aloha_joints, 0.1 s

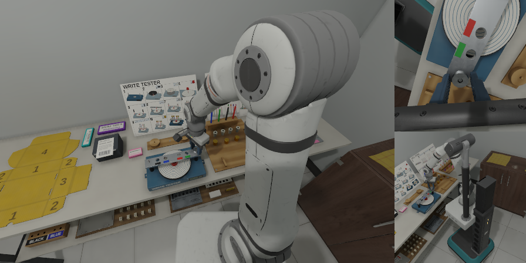R joints -23 13 129 0 39 70, 414 153 978, 0 0 -100, 73 68 0, 34. Torso joints 514. Base. Camera 3 150 1544, 68 0 -74, 0 -100 0
[-0.408, 0.220, 2.244, -0.002, 0.678, 1.227, 0.31, 0.514, 0.000, 0.000, 0.000]

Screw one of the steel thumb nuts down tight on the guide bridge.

[-0.408, 0.221, 2.244, -0.003, 0.676, 0.704, 0.31, 0.514, 0.000, 0.000, 0.000]
